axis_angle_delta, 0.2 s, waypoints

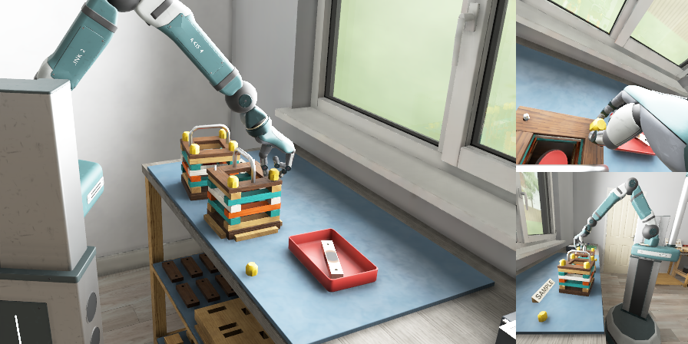R 271 -507 174, 17 12 -98, 8 -99 -11, 12, tips 14 27 125, 16 64 125, 6 43 73. Base. Camera -1036 -507 714, 92 3 -38, 4 -100 3

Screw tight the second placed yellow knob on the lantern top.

position: -0.1 0.0 0.0; rotation: 0.05 -0.54 -0.84 5.4; gripper: 1.7; thumb: 0.1 -0.4 0.0; index: 0.0 0.5 0.0; middle: 0.0 0.0 0.2
base: 0.0 0.0 0.0
